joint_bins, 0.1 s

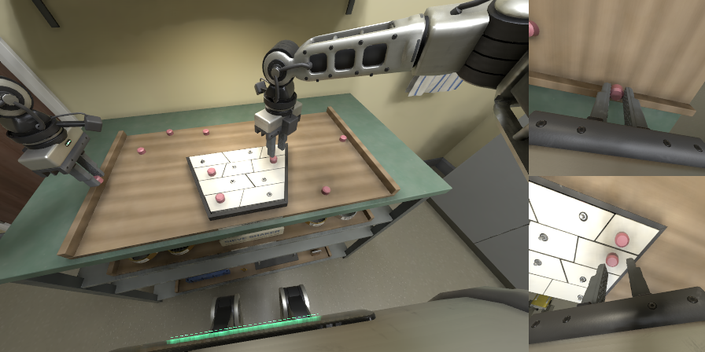R joints 103 24 -110 90 -78 76 26, 471 -86 886, 1 0 -100, 60 -80 0, 30. L joints 100 69 -106 98 -88 83 -57, 437 375 874, 1 0 -100, -100 -9 -1, 20. Torso joints 348. Base. Head -7 51. Camera 115 -9 1215, 62 -8 -78, -12 -99 0

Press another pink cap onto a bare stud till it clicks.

127 136 128 126 127 130 101 83 127 123 130 135 128 129 140 26 128 128 128 128 128 128
